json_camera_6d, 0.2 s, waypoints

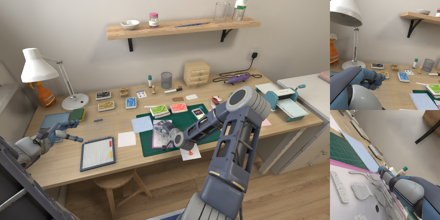R -3 125 939, -19 38 90, -40 -87 28, 13, tips 58 73 73, 25 97 99, 4 101 105, -16 96 100. L -335 80 632, 74 9 67, 49 61 -62, 81, tips 13 10 103, 18 -89 104, 3 -89 105, -11 -90 102. Camera 1464, 0 -73 -69
{"right": {"position": [-0.003, 0.125, 0.939], "rotation": [-0.896, 0.308, -0.321, -0.401, -0.872, 0.280], "gripper": 0.013, "thumb": [0.058, 0.073, 0.073], "index": [0.025, 0.097, 0.099], "middle": [0.004, 0.101, 0.105], "ring": [-0.016, 0.096, 0.100]}, "left": {"position": [-0.335, 0.080, 0.632], "rotation": [0.466, -0.787, -0.404, 0.488, 0.610, -0.625], "gripper": 0.081, "thumb": [0.013, 0.010, 0.103], "index": [0.018, -0.089, 0.104], "middle": [0.003, -0.089, 0.105], "ring": [-0.011, -0.090, 0.102]}}

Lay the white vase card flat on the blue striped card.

{"right": {"position": [0.003, 0.120, 0.918], "rotation": [-0.896, 0.307, -0.321, -0.400, -0.871, 0.284], "gripper": 0.012, "thumb": [0.058, 0.073, 0.073], "index": [0.026, 0.096, 0.099], "middle": [0.004, 0.099, 0.106], "ring": [-0.016, 0.096, 0.100]}, "left": {"position": [-0.335, 0.080, 0.632], "rotation": [0.467, -0.786, -0.405, 0.488, 0.611, -0.624], "gripper": 0.081, "thumb": [0.013, 0.010, 0.103], "index": [0.018, -0.089, 0.104], "middle": [0.003, -0.089, 0.105], "ring": [-0.011, -0.090, 0.102]}}
